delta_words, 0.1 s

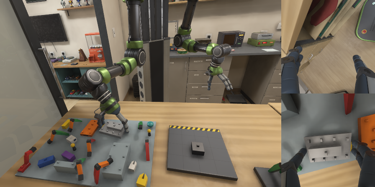R -157 433 481, -3 100 0, -93 -3 37, 117, tips 0 -66 145, 12 68 146, -12 68 146. L 473 444 804, 19 91 -38, -40 42 81, 126, tips 0 75 145, 12 -74 147, -12 -74 147. Base. Camera 1312, -4 48 87, 100 8 0

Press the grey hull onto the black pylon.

R right 1 down 5 away 1 tipright 1 close 16t500505500i500499501m500500501 L right 0 B500500500
